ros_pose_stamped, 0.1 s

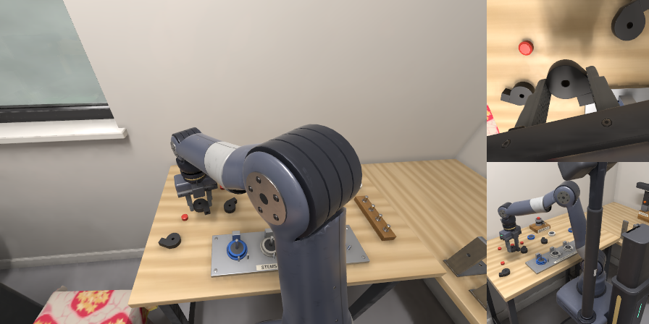R 444 244 94, 0 0 -100, 25 -97 0, 46. Base. Camera 27 147 584, 78 -7 -62, -9 -100 0
pose: {position: {x: 0.4445, y: 0.2439, z: 0.0939}, orientation: {x: -0.992, y: -0.127, z: -0.001, w: 0.002}}
gripper: {position: 0.0455}
base: {forward: 0.0000, left: 0.0000, turn_left: 0.000}

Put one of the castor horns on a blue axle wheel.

pose: {position: {x: 0.4066, y: 0.2099, z: 0.0963}, orientation: {x: -0.996, y: -0.087, z: -0.001, w: -0.001}}
gripper: {position: 0.0362}
